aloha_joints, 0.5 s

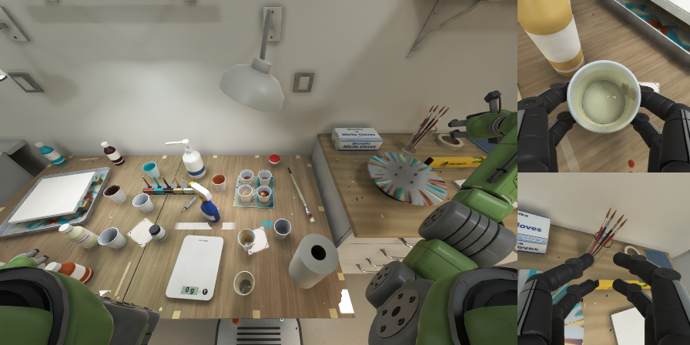R joints 50 37 63 22 46 -78 56, 625 -701 422, 79 -36 -50, -10 -88 47, 22, tips 18 -19 146, 18 19 146, -18 19 146, -18 -19 146. L joints 78 17 41 29 32 -53 79, 279 855 48, 35 61 -71, 87 -50 0, 47, tips 19 32 147, 18 -32 147, -18 -29 146, -18 29 147. Torso joints 657. Base. Head 0 48. Camera 111 0 752, 67 0 -74, 0 -100 0
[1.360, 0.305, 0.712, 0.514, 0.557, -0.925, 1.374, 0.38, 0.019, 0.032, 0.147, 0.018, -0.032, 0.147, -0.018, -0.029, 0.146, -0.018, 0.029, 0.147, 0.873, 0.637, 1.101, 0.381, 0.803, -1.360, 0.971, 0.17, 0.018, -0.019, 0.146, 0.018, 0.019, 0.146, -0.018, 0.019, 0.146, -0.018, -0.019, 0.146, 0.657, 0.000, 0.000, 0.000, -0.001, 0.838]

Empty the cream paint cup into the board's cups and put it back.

[1.359, 0.295, 0.735, 0.519, 0.558, -0.947, 1.389, 0.25, 0.019, 0.027, 0.146, 0.018, -0.024, 0.145, -0.018, -0.022, 0.145, -0.018, 0.022, 0.145, 0.874, 0.637, 1.101, 0.381, 0.803, -1.360, 0.971, 0.17, 0.018, -0.018, 0.146, 0.018, 0.019, 0.146, -0.018, 0.019, 0.146, -0.018, -0.019, 0.146, 0.657, 0.000, 0.000, 0.000, -0.001, 0.838]
